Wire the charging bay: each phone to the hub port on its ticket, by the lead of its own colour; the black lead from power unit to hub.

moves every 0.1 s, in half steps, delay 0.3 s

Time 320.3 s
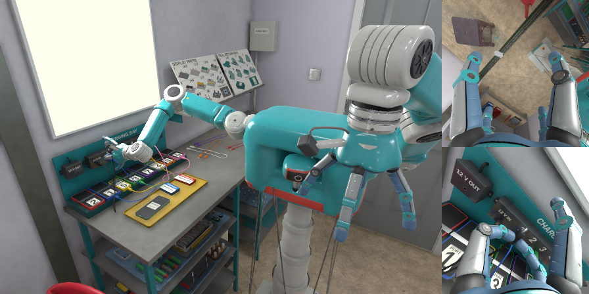C525 R373635518417525550552500586006t500490611i575500621m500510611r425500622e449580543 L550567332500600500417500556126t500573623i573500623m500427623r427500623e600545374

R501498502
hold
hold
R501498502
hold
hold
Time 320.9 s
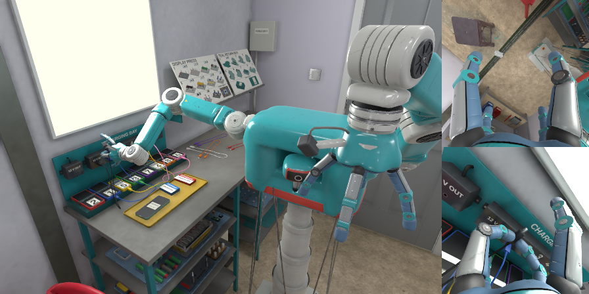C525 R370634521417517553554500584006t500490611i575500621m500510611r425500622e447582541 L550567332500600500417500556126t500573623i573500623m500427623r427500623e600545374

Ri506500497r494500497
hold
Ri506500497r494500497
Ri506500497r494500497
Ri506500496r494500496
Ri506500496r494500496
Ri506500496r494500496
Ri506500496r494500496
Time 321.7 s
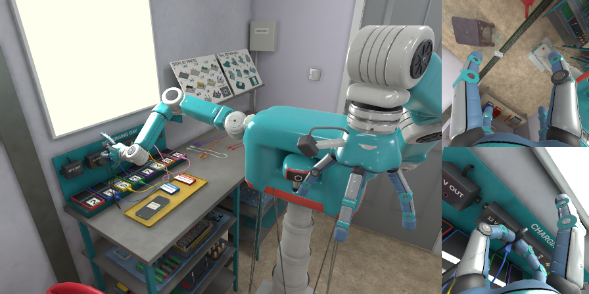C525 R370634521417517553554500584006t500490611i582500618m500510611r418500618e448582541 L550567332500600500417500556126t500573623i573500623m500427623r427500623e600546374

hold
hold
hold
R500498503
R489500509503502503500
